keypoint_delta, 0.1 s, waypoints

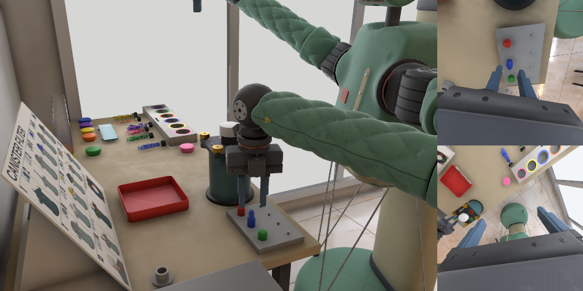R -63 22 1178, 0 100 0, -2 0 100, 110. L 69 401 691, 0 100 0, 100 0 7, 34. Base. Camera 481, 0 37 93, 100 1 0

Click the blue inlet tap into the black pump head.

R500500500 L500515500500500500500500501 B500500500
